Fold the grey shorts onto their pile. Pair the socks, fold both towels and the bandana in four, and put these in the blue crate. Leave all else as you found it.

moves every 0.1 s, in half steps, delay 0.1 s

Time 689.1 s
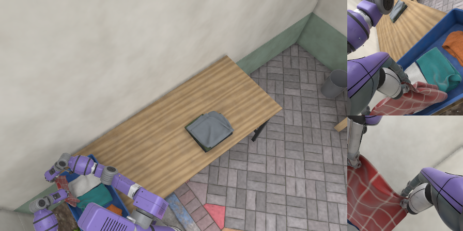C565 R271929343471596497424475440000t516545622i523557626m503554625r488549622e370905343 L294929313479597510422489439000t513455622i521444625m504444626r488450622e320898237

R474506483501500506500 L476506478501500497500
R474510481501500506500 L476510476
R477516484501500506500 L480516481
R485518492501500506500 L488522488
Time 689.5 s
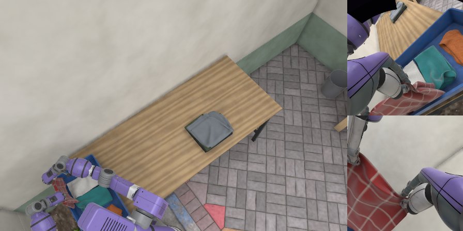C565 R266931339467594498425472440000t516545622i523557626m503554625r488549622e368903338 L289931308481598510421491439000t513455622i521444625m504444626r488449622e319898236

R495532498500500504500 L496532495e498510492
R501540502 L501540502
R505536506 L506534504
R511524508 L512526507
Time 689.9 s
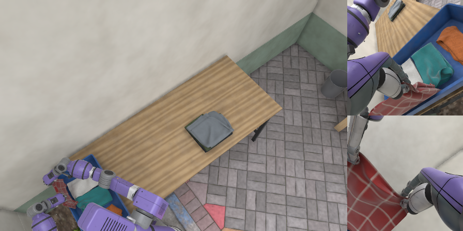C565 R265938339465594498426471440000t516545622i523557626m503554625r488549622e367906337 L289938308481598510421491439000t513455622i521444625m504444626r488449622e319901234

R520516515 L520514515
R529512524 L528510522
R533510529 L534508526
R536510530 L538510529
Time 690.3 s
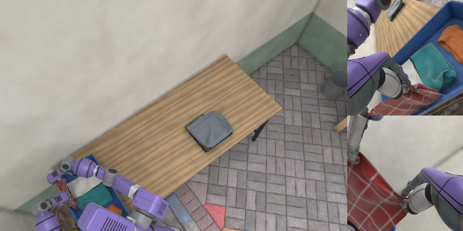C565 R269941343465594498426471440000t516545622i523557626m503554625r488549622e371913341 L293941311480598510422490439000t513455622i521444625m504444626r488449622e320904234

R534512526 L534510526
R530514526500500496500 L531512523
R528516522 L528516522
R527516520500500496500 L528518522
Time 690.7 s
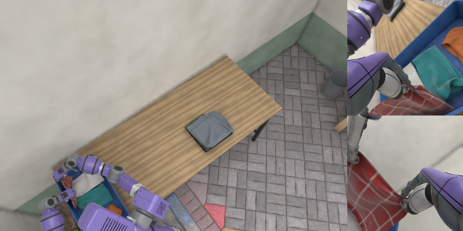C565 R277944348466594498425472440000t516545622i523557626m503554625r488549622e378919347 L301944317480598510421490439000t513455622i521444625m504444626r488449622e321907236

R526518523499500494500 L528516522
R526516523497498495500 L530518521
R526520523498498496500 L527520520e503506505
R525522521500500496500e520508519 L527520520
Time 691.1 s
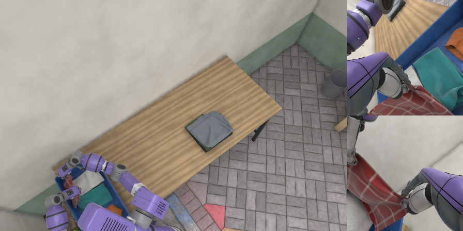C565 R283947353469595497425474439000t516545622i523557626m503554625r488549622e382922350 L307948322481598510422491439000t513455622i521444625m504444626r488449622e322909238

R525520521 L525518519
R525520521501500497500 L526522519
R525524519 L526524519498500501500
R524524518499500498500 L525524519497500499500
